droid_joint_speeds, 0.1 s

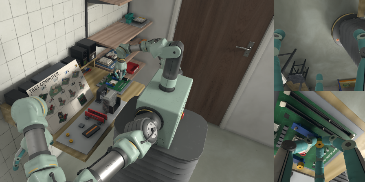R joints 93 66 -117 76 -105 79 -17, 475 -535 50, 0 0 -100, -100 -5 0, 14, tips 0 -15 146, 13 7 145, -12 8 145. L joints 137 81 -112 119 -124 138 -85, 329 427 307, 0 0 -100, 30 -95 0, 142, tips 0 82 147, 71 -41 147, -71 -41 147. Torso joints 372. Base. Camera -89 765 1011, 24 -76 -60, -92 -38 12

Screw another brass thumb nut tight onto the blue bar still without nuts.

[-0.10, 0.02, 0.17, 0.04, -0.11, 0.07, 2.06, 1.00, 0.000, 0.000, 0.000, 0.000, 0.000, 0.000, 0.000, 0.000, 0.000, 0.00, 0.00, 0.00, 0.00, 0.00, 0.00, 0.00, 0.00, 0.000, 0.000, 0.000, 0.000, 0.000, 0.000, 0.000, 0.000, 0.000, 0.000, 0.000, 0.000, 0.00]
